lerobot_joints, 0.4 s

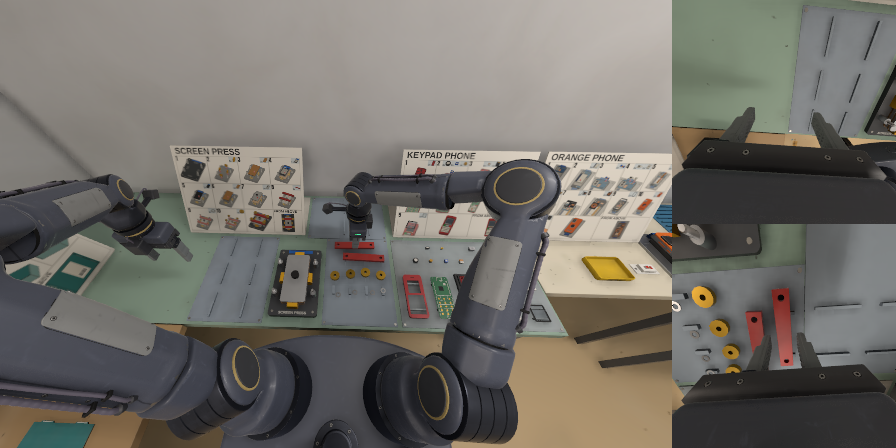R joints 3 51 37 95 -52 65 -33, 469 -45 50, 0 0 -100, 100 3 0, 36. L joints 25 6 -10 103 -18 61 -27, 336 455 142, -1 0 -100, 0 -100 0, 82. Torso joints 482. Base. Camera 48 4 665, 62 2 -79, 3 -100 0
{"right_j1.pos": 2.6, "right_j2.pos": 50.6, "right_j3.pos": 37.0, "right_j4.pos": 94.5, "right_j5.pos": -52.5, "right_j6.pos": 64.9, "right_j7.pos": -33.0, "right_grip.pos": 33, "left_j1.pos": 24.7, "left_j2.pos": 6.3, "left_j3.pos": -9.9, "left_j4.pos": 102.9, "left_j5.pos": -17.8, "left_j6.pos": 60.6, "left_j7.pos": -27.1, "left_grip.pos": 75, "t1.pos": 482.1, "forward.pos": 0.0, "left.pos": 0.0, "turn_left.pos": 0.0}

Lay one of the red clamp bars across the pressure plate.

{"right_j1.pos": 2.5, "right_j2.pos": 53.2, "right_j3.pos": 34.7, "right_j4.pos": 95.4, "right_j5.pos": -54.7, "right_j6.pos": 61.5, "right_j7.pos": -31.3, "right_grip.pos": 33, "left_j1.pos": 24.7, "left_j2.pos": 6.3, "left_j3.pos": -9.9, "left_j4.pos": 103.0, "left_j5.pos": -17.8, "left_j6.pos": 60.6, "left_j7.pos": -27.1, "left_grip.pos": 75, "t1.pos": 482.1, "forward.pos": 0.0, "left.pos": 0.0, "turn_left.pos": 0.0}
